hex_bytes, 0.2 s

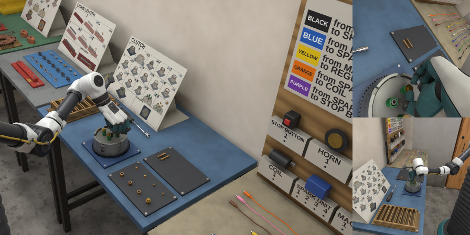R -169 902 1186, -6 100 3, 91 7 -41, 5, tips 18 32 106, 18 62 108, 6 43 73, -10 42 63, -22 40 57. Base. Camera 1852, 4 57 82, 100 -7 0

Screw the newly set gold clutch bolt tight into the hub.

8097F880C8037D3590F198008008008008008008008008008008008007FC800813800800800
